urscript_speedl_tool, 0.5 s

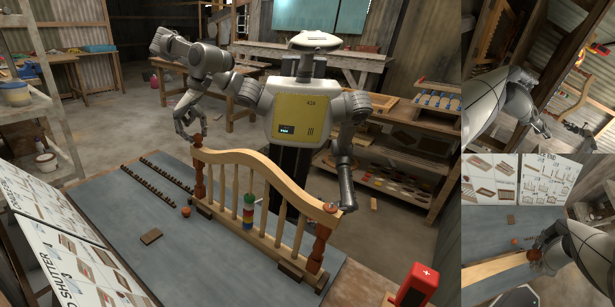R -101 339 714, 34 94 2, -94 35 -7, 26, tips 15 29 134, 26 71 136, 7 71 135, -11 47 60. L 408 760 843, -61 -77 -19, 38 -50 77, 104, tips 9 10 133, 25 -112 135, 6 -113 135, -11 -113 131. Base. Camera 1395, 1 49 87, 100 -2 0

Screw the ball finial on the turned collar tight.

speedl(in_tool([-0.001, 0.002, 0.001, 0.00, 0.26, 0.72]), a=5) # right
rq_move(184) # right
set_thumb([0.000, -0.027, 0.006]) # right
set_index([0.002, 0.012, 0.004]) # right
set_middle([0.000, 0.009, 0.002]) # right
set_ring([0.000, 0.000, 0.000]) # right
speedl(in_tool([0.000, 0.000, 0.000, 0.00, 0.00, 0.00]), a=5) # left
rq_move(0) # left
set_thumb([0.000, 0.000, 0.000]) # left
set_index([0.000, 0.000, 0.000]) # left
set_middle([0.000, 0.000, 0.000]) # left
set_ring([0.000, 0.000, 0.000]) # left
set_base([0.000, 0.000, 0.000])
